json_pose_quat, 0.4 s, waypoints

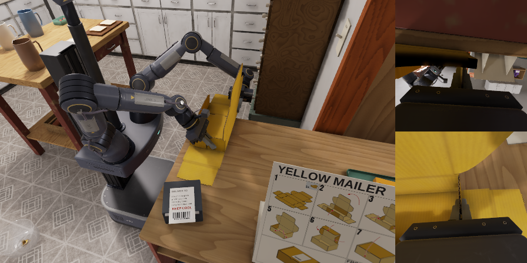R 523 -116 33, 64 -1 -77, -1 -100 0, 3. L 578 107 50, -1 -99 -16, 100 -1 -2, 3. Base. Camera 668 -711 710, -23 68 -70, 96 28 -5
{"right": {"position": [0.523, -0.116, 0.033], "rotation": [0.001, 0.941, -0.005, 0.338], "gripper": 0.003}, "left": {"position": [0.578, 0.107, 0.050], "rotation": [0.450, 0.538, 0.540, -0.465], "gripper": 0.003}, "base": [0.000, 0.000, 0.000]}

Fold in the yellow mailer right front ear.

{"right": {"position": [0.522, -0.115, 0.031], "rotation": [0.000, 0.939, -0.002, 0.343], "gripper": 0.000}, "left": {"position": [0.578, 0.107, 0.048], "rotation": [0.453, 0.536, 0.538, -0.467], "gripper": 0.022}}
